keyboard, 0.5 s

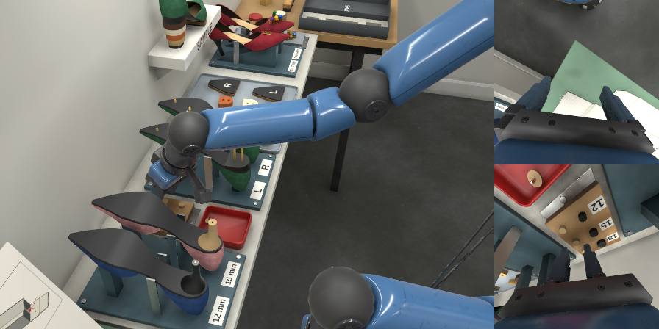R -166 718 724, -33 91 26, -62 0 -78, 29. L 116 708 314, 0 100 0, 15 0 -99, 94. Camera 761, 1 66 75, 100 -1 0

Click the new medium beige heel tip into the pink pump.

R> a2 f11
